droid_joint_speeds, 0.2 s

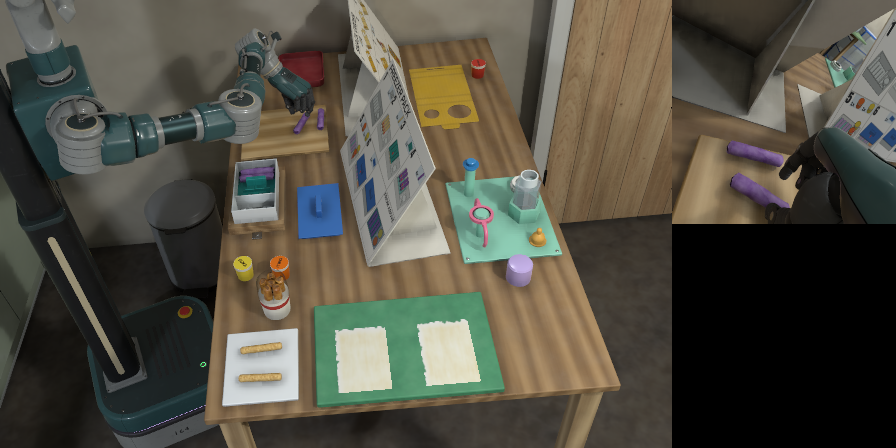R joints 77 -4 -87 67 42 -102 110, 604 112 863, -1 1 -100, 72 -69 -1, 16, tips 15 25 124, 15 68 125, 6 43 74, -10 41 66, -22 38 59. Torso joints 652. Base. Camera 161 -1414 1995, 22 67 -71, 92 -39 -8

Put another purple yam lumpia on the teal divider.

[0.00, -0.01, -0.01, -0.03, -0.01, 0.02, 0.01, 0.83, 0.000, 0.000, 0.000, 0.000, 0.000, 0.000, 0.000, 0.000, 0.000, 0.000, 0.000, 0.000, 0.000, 0.000, 0.000, -0.001, 0.000, 0.000, 0.00]
